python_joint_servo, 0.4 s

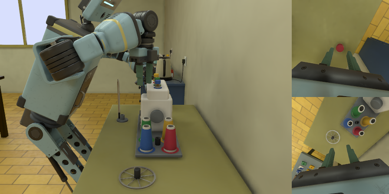R joints 130 76 -79 115 -76 111 -98, 397 -401 344, 0 -1 -100, 65 76 0, 38. L joints 101 66 -98 113 -105 72 -126, 430 345 51, 1 0 -100, -9 100 0, 42. Torso joints 414. Base. Camera 395 -1240 517, 1 96 -27, 100 -1 0
right.servo_j([2.265, 1.330, -1.383, 2.009, -1.332, 1.929, -1.708])
right.gripper.move(0.038)
left.servo_j([1.761, 1.156, -1.717, 1.964, -1.832, 1.256, -2.196])
left.gripper.move(0.042)
torso.move(0.414)
base.move(0.000, 0.000, 0.000)

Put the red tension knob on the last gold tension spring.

right.servo_j([2.267, 1.330, -1.382, 2.009, -1.331, 1.930, -1.708])
left.servo_j([1.738, 1.117, -1.781, 1.913, -1.867, 1.180, -2.185])
